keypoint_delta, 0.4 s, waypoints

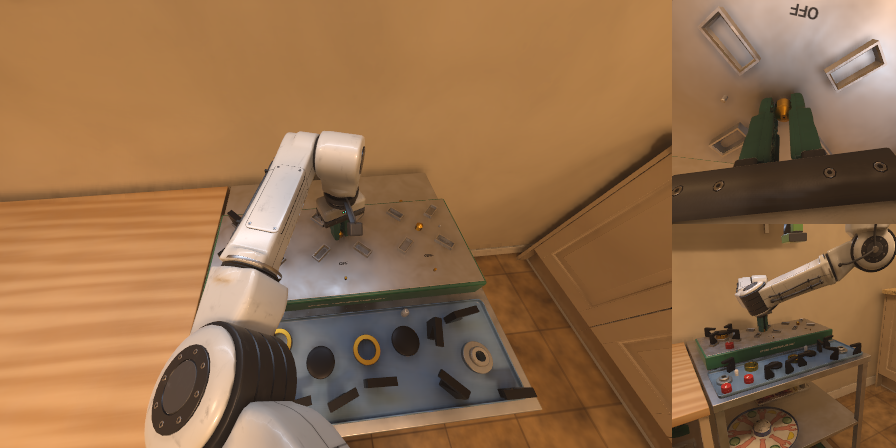R 10 462 313, 0 100 0, -89 0 -45, 16. Base. Head 10 54. Camera 1328, 0 81 59, 100 0 0

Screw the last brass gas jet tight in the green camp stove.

R500499500509500504491500495 B500500500
